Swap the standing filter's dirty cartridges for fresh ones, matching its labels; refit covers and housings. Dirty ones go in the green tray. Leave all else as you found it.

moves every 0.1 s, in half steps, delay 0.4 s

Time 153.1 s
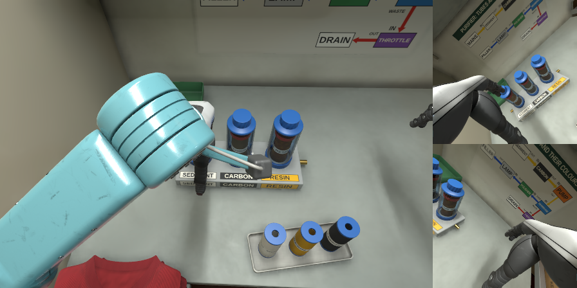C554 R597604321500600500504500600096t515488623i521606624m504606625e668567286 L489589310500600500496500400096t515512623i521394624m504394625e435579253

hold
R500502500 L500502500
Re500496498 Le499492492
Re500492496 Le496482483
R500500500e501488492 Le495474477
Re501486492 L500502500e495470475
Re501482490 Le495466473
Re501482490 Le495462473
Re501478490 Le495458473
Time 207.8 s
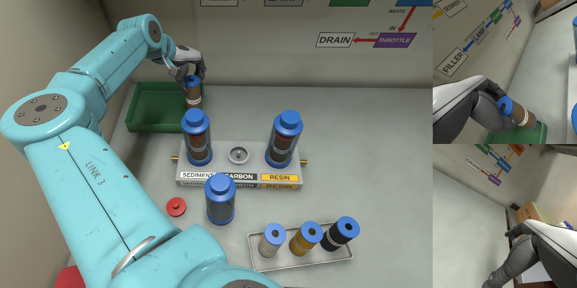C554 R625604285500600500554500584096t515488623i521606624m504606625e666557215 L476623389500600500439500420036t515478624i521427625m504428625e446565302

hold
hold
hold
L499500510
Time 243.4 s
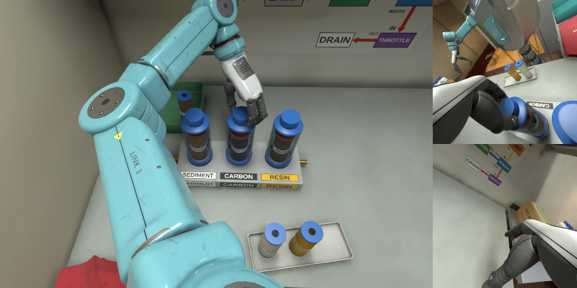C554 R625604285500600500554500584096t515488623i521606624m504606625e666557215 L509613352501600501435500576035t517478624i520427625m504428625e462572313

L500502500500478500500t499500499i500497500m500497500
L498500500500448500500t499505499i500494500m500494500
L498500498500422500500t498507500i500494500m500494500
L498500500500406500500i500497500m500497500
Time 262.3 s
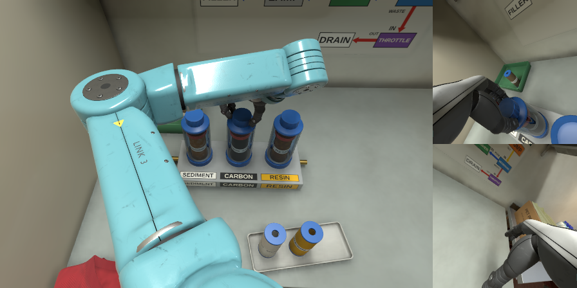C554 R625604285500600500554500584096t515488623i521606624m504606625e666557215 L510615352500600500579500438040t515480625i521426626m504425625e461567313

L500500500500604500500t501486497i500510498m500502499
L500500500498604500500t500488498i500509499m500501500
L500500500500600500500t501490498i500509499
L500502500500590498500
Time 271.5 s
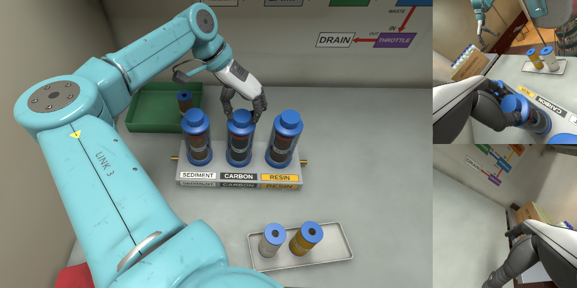C554 R625605285500600500554500584096t515488623i521606624m504606625e666557215 L510616354502600502406501533030t527475624i523425626m503435624e450563306

L500498482496504503500t500501500i500499500m500498500
L498500482496504503500t500501500i500498500m501498500
L498500488t501501499i500497500m501498499
L499500492t496508499i500493499m501492499
L499500494t491514499i499489499m501485499
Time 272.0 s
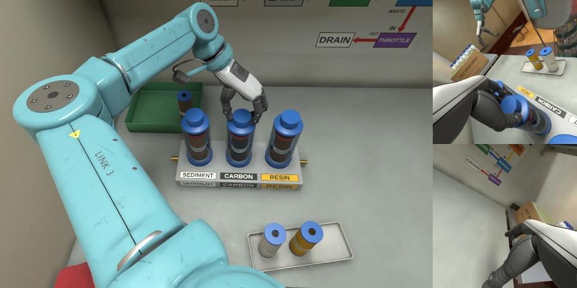C554 R625605285500600500554500584096t515488623i521606624m504606625e666557215 L510616353501600502406500534036t526479624i523424626m502432625e449563305

L499500496498500502500t491510500i499492499m502485500
Lt493504501i499498500m502493501
Li499503500m501500501
Li499504500
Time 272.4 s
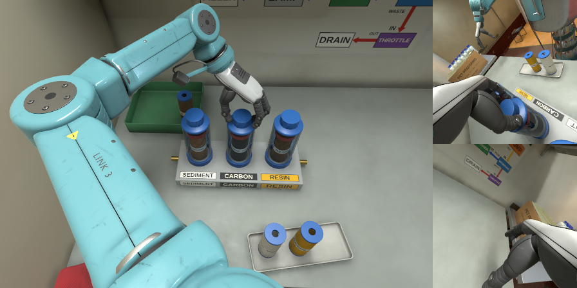C554 R625604285500600500554500584096t515488623i521606624m504606625e666557215 L510615351500600500407500535047t525484624i523418626m502425624e449563305

L500494500t499499500
L500482500
L498462500
L496442500
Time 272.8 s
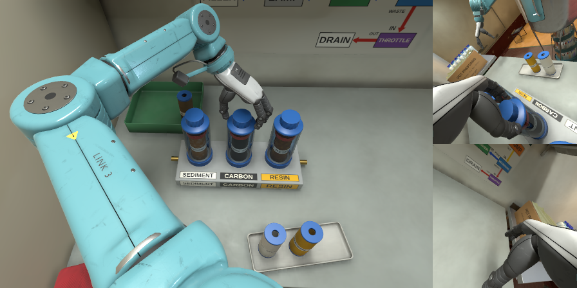C554 R625604285500600500554500584096t515488623i521606624m504606625e666557215 L509615351500600500406500535060t516491624i522415625m504416625e449563305

L482440502
L461450503500498500500i500499500m500499500
L435468506t500502500i500498500m500498500
L413490505500498500500
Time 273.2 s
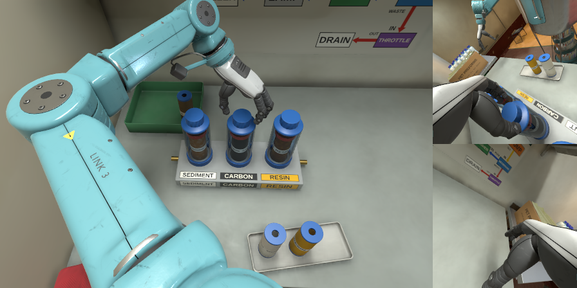C554 R625604285500600500554500584096t515488623i521606624m504606625e666557215 L509611351500600500407500535058t516490624i521416625m504416625e449562305

L406510506500498500500
L415520505
L437522504500498502500
L461518503
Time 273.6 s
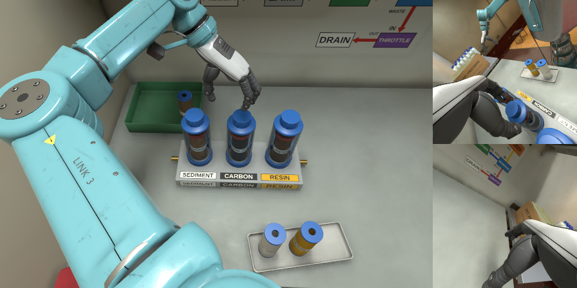C554 R625604285500600500554500584096t515488623i521606624m504606625e666557215 L499601352500600500406500534060t515491624i521415625m504415625e446559303

L482512502
hold
L500500500500500500500
hold
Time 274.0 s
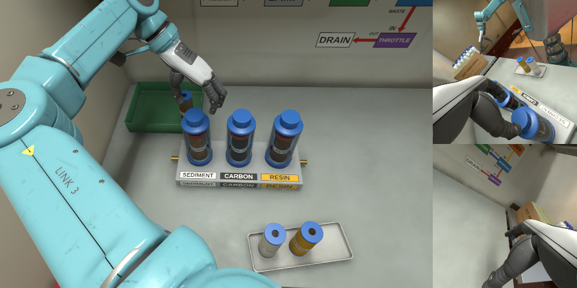C554 R625604285500600500554500584096t515488623i521606624m504606625e666557215 L483604353500600500406500533062t515492624i521415625m504415625e441558298

hold
L500502500
L500510502
L501520504t500497500i500503500m500503500
L501532504t500495500i500506500m500505500
L500542502i500505500m500505500
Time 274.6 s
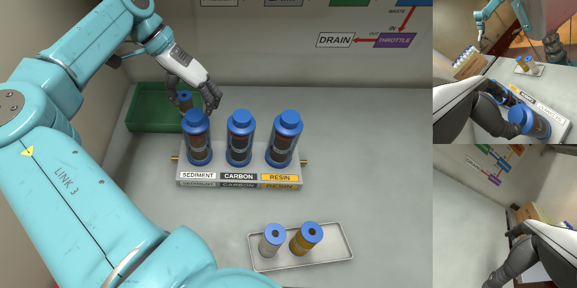C554 R625604285500600500554500584096t515488623i521606624m504606625e666557215 L481605353499600500406500533062t515492624i521415625m504415625e441558297

L500538502t500490500i500506500
L500526500t500499500i500502500m500502500
L500514500t500495500i500506500m500507500
L500508500t500492500i500511500m500512500
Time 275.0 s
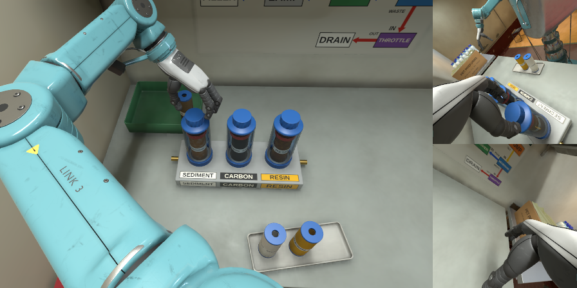C554 R625604285500600500554500584096t515488623i521606624m504606625e666557215 L482609353499600500406500533057t516489624i521417625m504417625e441559298

Lt500489500i500512500m500512500
Lt499493500i500499500m500512500
Lt501484496i499510497m500504498
Lt503466488i499521493m500508495
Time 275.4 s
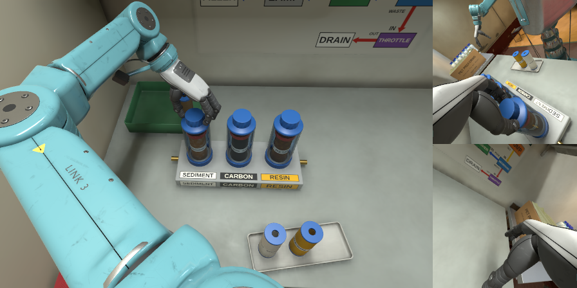C554 R625604285500600500554500584096t515488623i521606624m504606625e666557215 L482615354499600500406500533044t516483624i521424625m504424625e442560298

L500502500500496500500t505454480i499530489m501514493
L500500500500474500500t504461485i499526492m501513495
L500500500500448500500t504460483i499528490
L500500500500420500500t507457481i498530489m500515494
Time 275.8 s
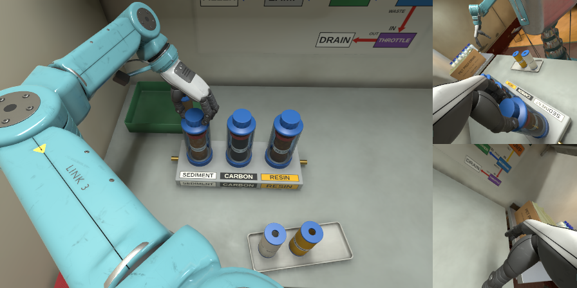C554 R625604285500600500554500584096t515488623i521606624m504606625e666557215 L482616354500600500406500533036t516480625i521428625m504429626e442560298

L500500502502402498500t511457481m500516494e448468429
L500498504502396498500t515457481i497528490
L498500504502398500500
L498500502500412500500e486450464
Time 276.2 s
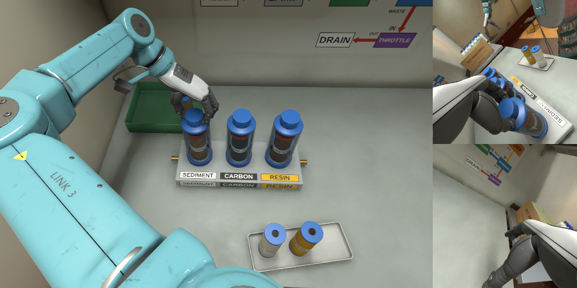C554 R625604285500600500554500584096t515488623i521606624m504606625e666557215 L481616353499600499401499515034t510478624i522429625m505428625e438558295

L500500500500426498500
L500500498500434500500
L502500498500436500500t503477494i499516496m500507498
L502500498500436500500t499500500i500501500m500501500
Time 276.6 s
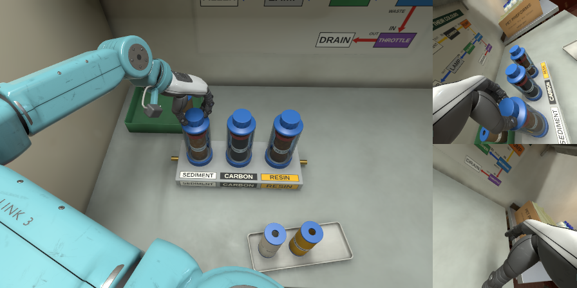C554 R625604285500600500554500584096t515488623i521606624m504606625e666557215 L482616354499600500420499439034t515478624i521428625m504429625e430551281

L502500498500434500500t500501500i500499500m500499500
L500502500500426500500t501501500i500499500m500499500
L500500500500410502500
L500500502500398502500t501498500m501501500
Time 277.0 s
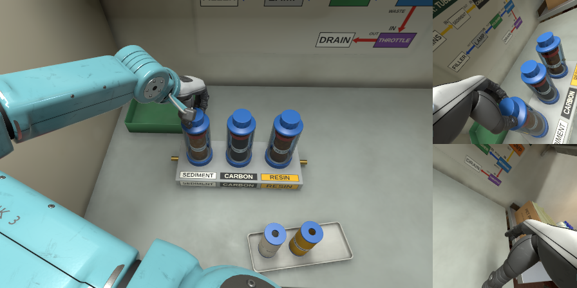C554 R625604285500600500554500584096t515488623i521606624m504606625e666557215 L482616354500600499458499409035t515478624i521427625m503429625e429543278

L498500502502394502500t501493499i499505499m501503499
L498498500502398502500t500493499
L498498500500414502500t501498500i500501500m500500499
L500498500500438502500t501504500i500497500m500496500
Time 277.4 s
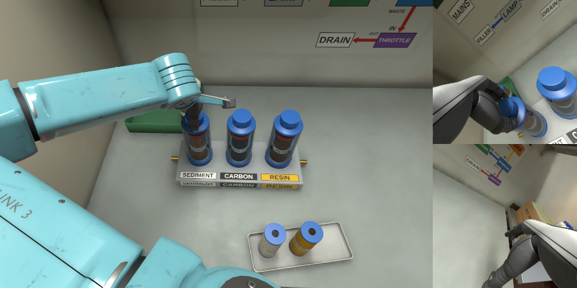C554 R625604285500600500554500584096t515488623i521606624m504606625e666557215 L482616353501600499506499400040t515480624i521425626m503425626e431547282

L500498500500466502500t501507500i500495500m500494500
L498500500500498502500t501507500i500495500
L498500500500534502500i500497500
L500500500500566500500t500502500i500499500
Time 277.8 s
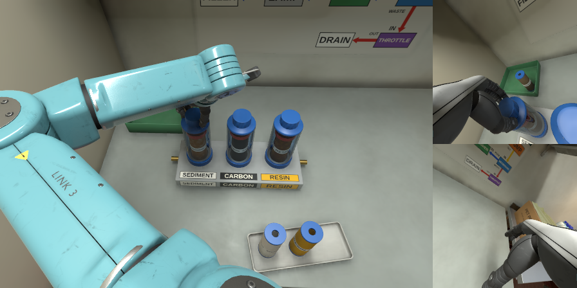C554 R625604285500600500554500584096t515488623i521606624m504606625e666557215 L482616354501600500570499428038t515479624i521425625m504426625e438559295

L500500500500592500500
L500500498500606500500e457438428
L500500498500610500500
L500500498498602498500
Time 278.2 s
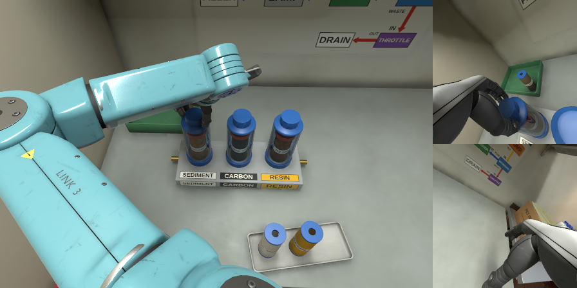C554 R625604285500600500554500584096t515488623i521606624m504606625e666557215 L482615354500600500573500431051t515486624i521420625m504420625e439560296

L498498500500586498500
L498498502502572498500
L498498502500564500500
L500500502500564500500
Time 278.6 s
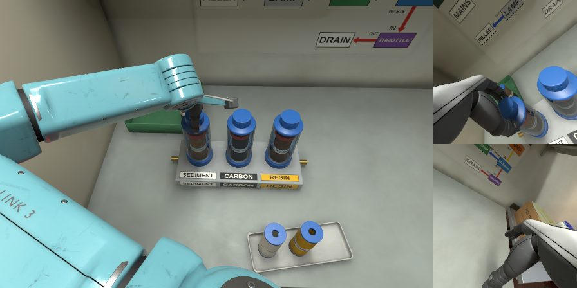C554 R625604285500600500554500584096t515488623i521606624m504606625e666557215 L482616353500600499509500400051t515487624i521420625m504420625e431548282

L500500502500564500500
L500500502500564500500e500536514
L500500500500568500500
L502500500500584498500
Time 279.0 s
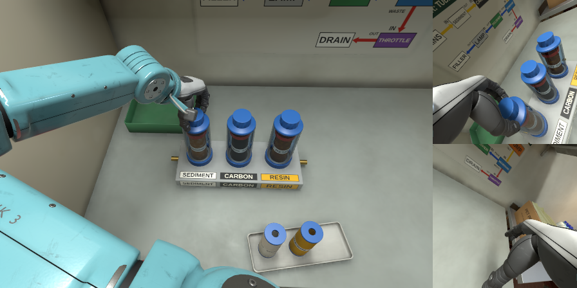C554 R625604285500600500554500584096t515488623i521606624m504606625e666557215 L482615353500600499454499411051t515487624i521420625m504420625e430542278

L502500500500598500500
L502500500500606500500
L502500500500610500500
L502500500500612500500
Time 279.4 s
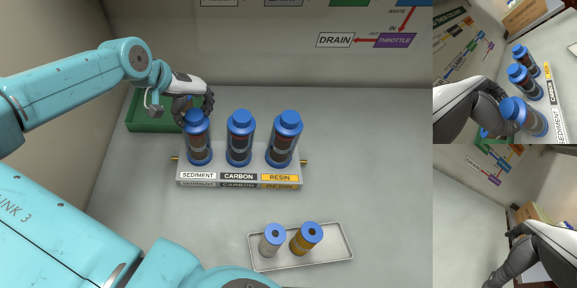C554 R625604285500600500554500584096t515488623i521606624m504606625e666557215 L481615354499600499414499448051t515487624i521420625m504420625e430548281

L500502500500612502500e579538578
L500502500502612502500
L500500500502608502500t500497500i500503500m500503500
L500500498500592504500t500494500i500505500m500505500e561504542
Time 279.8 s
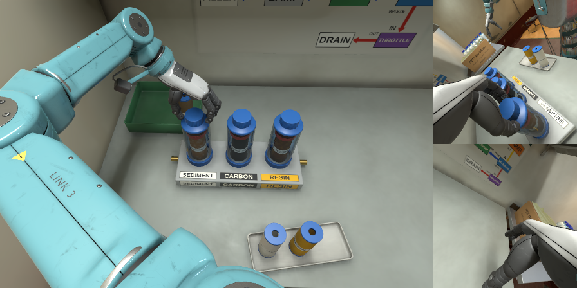C554 R625604285500600500554500584096t515488623i521606624m504606625e666557215 L482615354500600500401500514051t515487624i521420625m504420625e438558294

L500500500500572504500i500505500e543482530
L498500502502544502500t500495500i500505500m500505500
Lt500498500i500502500m500501500
L498502500500482502500t501486497i500508498m500503499
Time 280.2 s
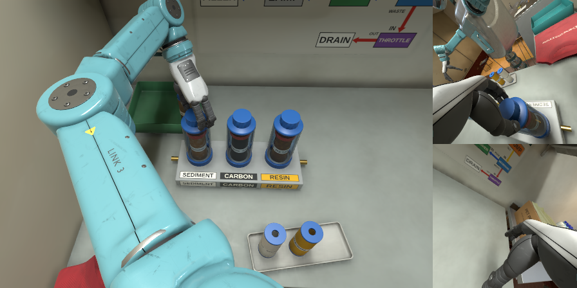C554 R625604285500600500554500584096t515488623i521606624m504606625e666557215 L482615354501600500449501586049t515485624i521421625m504422625e454565309

L498502500500450502500t502473493i499517496m500507498
L498500498500420500500t503469490i499519495m500509497e451492470
L500500498500400500500t504473492i499517496m500506498
L500500498500390500500t504474493i499518496m500508498
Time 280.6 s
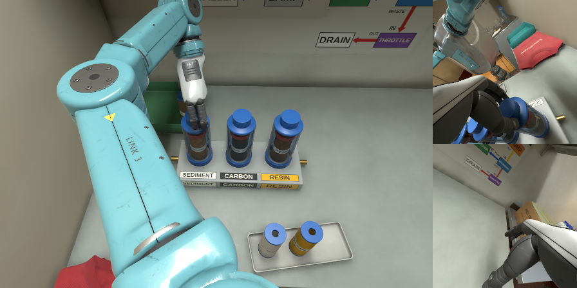C554 R625604285500600500554500584096t515488623i521606624m504606625e666557215 L482615354500600500472500596040t516481625i521426625m504426625e460562313

L500500498500386498500t504478495i499515497m501506499
L500500498500386498500t504482496i499512498m501505500
L500500498500386498500t503486497i500509498m500503499
L500500498500390498500t503490499i500506499m500502500e442474418
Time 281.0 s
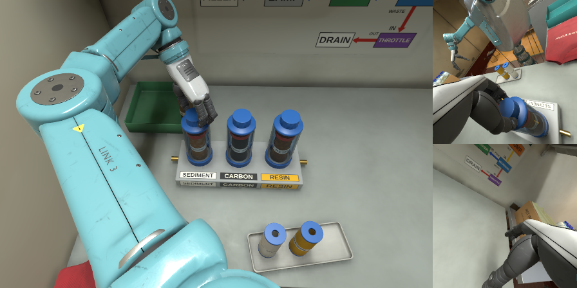C554 R625604285500600500554500584096t515488623i521606624m504606625e666557215 L482615354499600500422499563035t514478624i521427625m504429624e451561307

L498500498500394500500t503493499i500505499m500501500
L500500498500404500500t503494499i499504499m500501500
L500500498500416498500
L500500498500424498500i499506499
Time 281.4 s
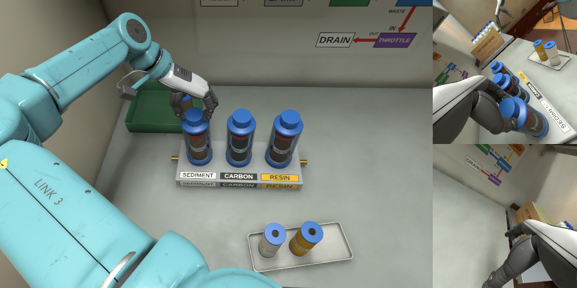C554 R625604285500600500554500584096t515488623i521606624m504606625e666557215 L482615354499600500401499485036t514479624i521427625m504428625e435556291

L502500498500428500500t503489498i500509499m500503499e494488485
L502500498502426500500t503487498i500511499m501504499
L502500498502426498500t503486497i500511498
L502502498500418500500e506516517
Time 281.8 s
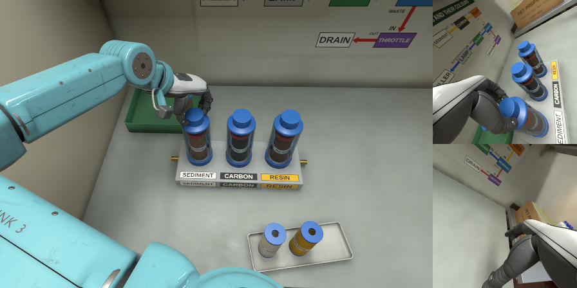C554 R625604285500600500554500584096t515488623i521606624m504606625e666557215 L481615354499600499427499432037t515480624i521426625m504428625e429551279

L502500498500404500500t503489498i499509498
L502500500502394500500t503491499i499507499m500503499
L502500500502390500500
L502500500500396500500t501495499i500504499m500501499
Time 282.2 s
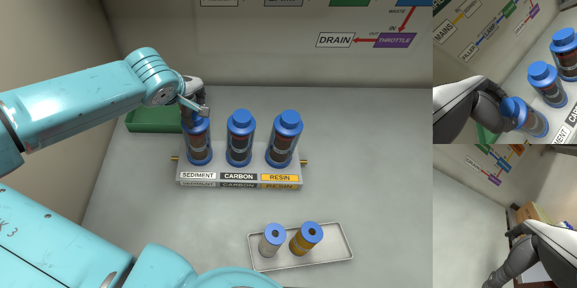C554 R625604285500600500554500584096t515488623i521606624m504606625e666557215 L481615354500600499478499402036t515479624i521427626m504428625e428550277

L502500500500412502500t500499500i500501500m501500500
L502500500500438502500t499500500i500499500m500499500
L502500500500470502500t500501500i500498500m500498500
Lt501501500i500498500m500498500
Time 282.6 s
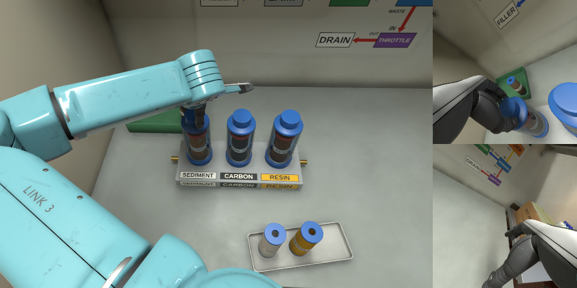C554 R625604285500600500554500584096t515488623i521606624m504606625e666557215 L481615354501600500552499414037t516479624i521426626m504428625e433555288

Lt501502500i500497500m500497500
Lt501505500i500495500m500495500
Li500496500
Lt500503500i500498500
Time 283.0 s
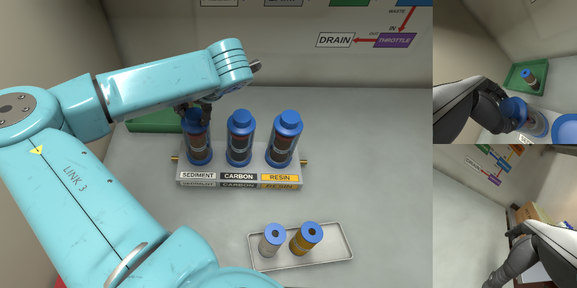C554 R625604285500600500554500584096t515488623i521606624m504606625e666557215 L482615354500600500579500439041t514481624i521425625m504426625e441560298

L500500500500504500500
L500500500500528500500m500499500
L500500500500556498500
L500500500500582498500
